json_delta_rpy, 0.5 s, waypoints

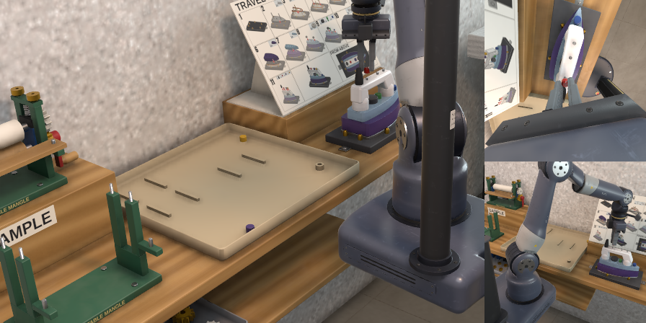R 423 -254 187, -1 0 -100, -82 -57 0, 13. Base. Camera -758 1189 850, 68 -59 -44, -68 -73 -8

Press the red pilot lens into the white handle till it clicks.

{"arm": {"position": {"x": 0.1, "y": -0.2, "z": -16.9}, "grip": 0.00}, "base": {"forward": -0.1, "left": 0.0, "turn_left": 0.0}}
